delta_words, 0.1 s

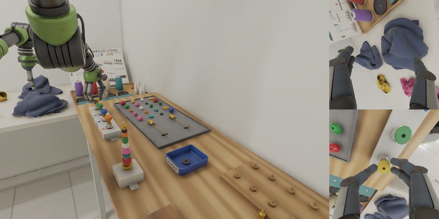R -319 337 885, -1 100 0, -46 -1 -89, 28, tips 0 -23 145, 12 22 147, -12 22 146. L -647 271 1029, -5 83 56, -10 55 -83, 126, tips 0 75 145, 12 -74 147, -12 -74 147. Base. Camera 419, 0 40 92, 100 -1 0

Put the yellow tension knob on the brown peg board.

R away 1 cw 32 open 2t500499500i500501500m500500500 L right 0 B500500500
